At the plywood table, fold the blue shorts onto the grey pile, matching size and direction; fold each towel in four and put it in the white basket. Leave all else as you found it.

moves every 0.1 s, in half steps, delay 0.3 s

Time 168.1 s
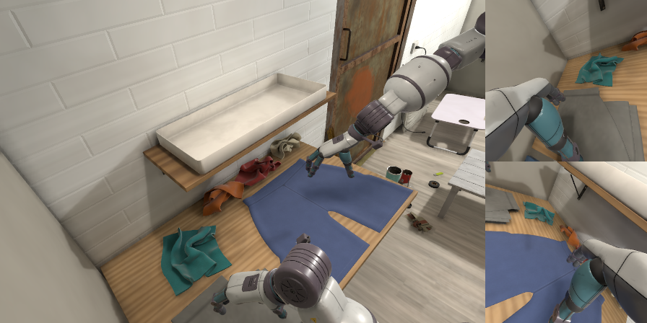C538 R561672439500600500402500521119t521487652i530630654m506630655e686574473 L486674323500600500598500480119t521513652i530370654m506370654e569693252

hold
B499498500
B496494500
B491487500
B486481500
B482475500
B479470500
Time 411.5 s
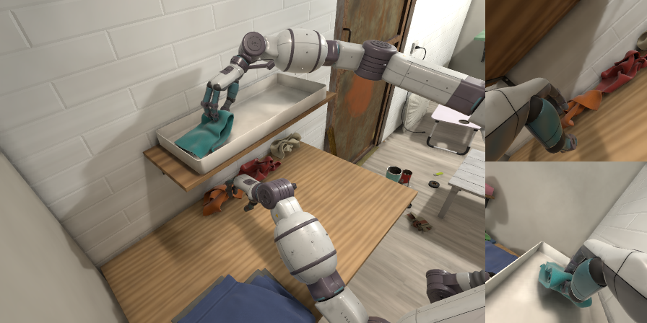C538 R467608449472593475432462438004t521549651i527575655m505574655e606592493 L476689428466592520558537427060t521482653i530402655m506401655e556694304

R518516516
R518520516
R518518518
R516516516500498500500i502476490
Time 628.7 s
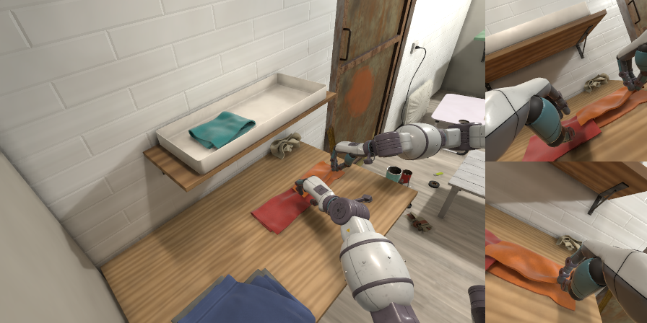C538 R580699478476596515441474577000t522552651i536557652m505566655e714682490 L541693430485585550550550429030t522467653i530417654m506417655e575673270

R503490508i495486493e515482512
R505490511500496504500
R505490509
R504496504500498502500i498483491
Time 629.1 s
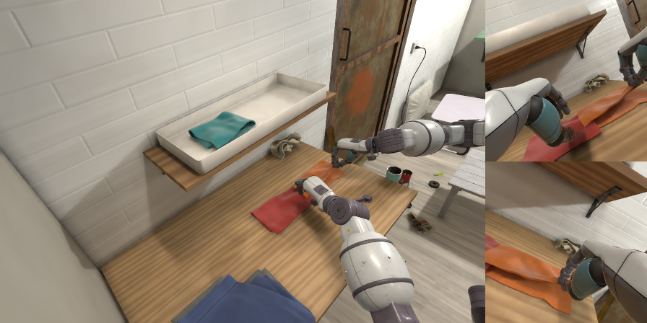C538 R581697480472595515440471575000t521552651i533560653m504566655e718679491 L541693430485585550550550429030t522467653i530417654m506417655e576673270

hold
Rt505528487
Ri496485492
hold
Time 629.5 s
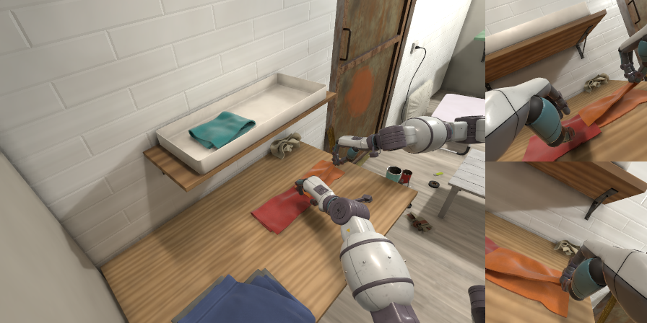C538 R581695482470594514439470574000t520552651i530561653m504566655e721676493 L541693430485585550550550429030t522467653i530417654m506417655e576673270

R502502500
R506510501502498500500
R510518501502498498500
R512522501502498498500
R512522501502498498500
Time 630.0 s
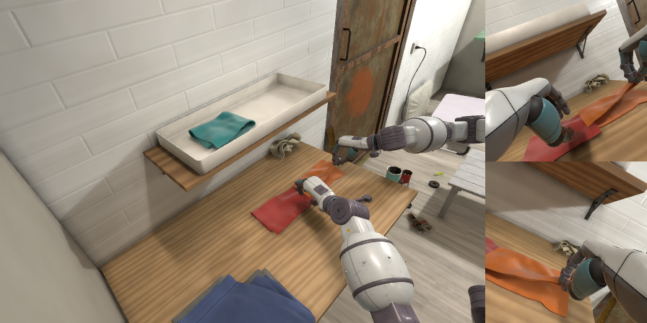C538 R582695482470594514439470573000t520552651i533560653m504566655e721676493 L541693430485585550550550429030t522467653i530417654m506417655e576673270

R512522501502498498500
R510522501502498498500
R508524499502498496500
R506524499502496496500
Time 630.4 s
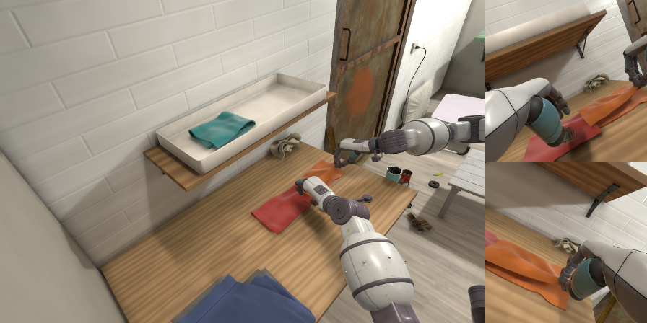C538 R584700482471594516438469572000t521552651i533560653m504566655e725676493 L541693430485585550550550429030t522467653i530417654m506417655e576673270

R504522496502496496500
R504520498
R502512498502500498500
Rt505526488i496486493m503488494
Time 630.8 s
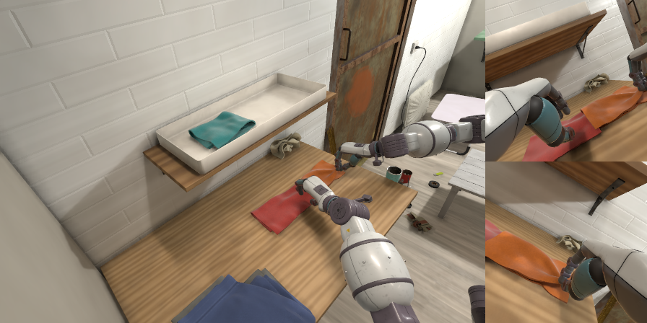C538 R586704482473595517435469570000t521553651i533560653m504566655e727676493 L541693430485585550550550429030t522467653i530417654m506417655e576673270

R502498498t503515494i497494497m502494496
Rt501502500i498503500m502500499
R502498498t500491502i499510502m501506500
R502498498t501493502i500507501m501503499
